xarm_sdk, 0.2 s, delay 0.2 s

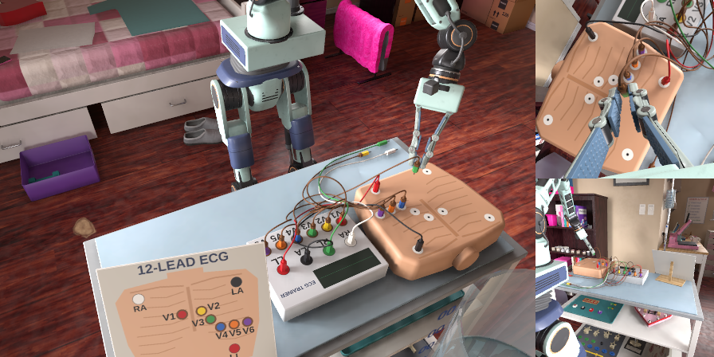R 630 107 202, 31 -36 -88, -75 -66 0, 13. Base. Camera 1157 -542 860, -65 31 -69, 43 90 0
arm.set_servo_cartesian([630.5, 106.9, 202.4, 179.9, -28.6, -49.0])
arm.set_gripper_position(81)
base.move(0.0, 0.0, 0.0)

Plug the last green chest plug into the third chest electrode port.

arm.set_servo_cartesian([674.3, 96.4, 151.2, 179.9, -38.3, -44.7])
arm.set_gripper_position(0)
base.move(-0.1, 0.0, 0.0)
